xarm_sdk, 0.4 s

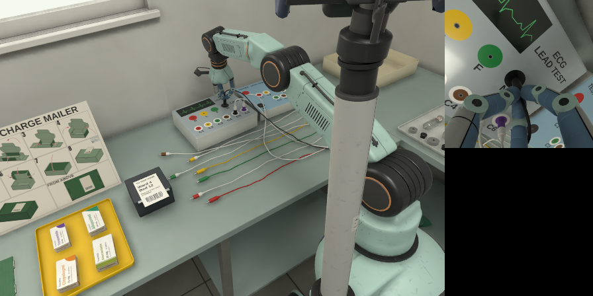R 698 -8 121, 11 -14 -98, 33 -93 17, 2, tips 0 -7 147, 9 6 147, -8 5 148. Base. Camera -252 528 785, 67 -36 -65, -52 -85 -6
arm.set_servo_cartesian([697.8, -8.2, 121.3, 170.3, -3.1, 20.0])
arm.set_gripper_position(13)
arm.move_thumb(0.0, -6.6, 147.1)
arm.move_index(9.2, 5.7, 147.4)
arm.move_middle(-8.3, 5.3, 147.8)
base.move(0.0, 0.0, 0.0)

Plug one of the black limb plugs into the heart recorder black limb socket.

arm.set_servo_cartesian([698.1, -8.5, 104.8, 170.3, -3.1, 20.0])
arm.set_gripper_position(0)
arm.move_thumb(0.0, 4.2, 141.5)
arm.move_index(-4.9, -2.5, 139.4)
arm.move_middle(6.0, -3.5, 139.1)
base.move(0.0, -0.1, 0.0)
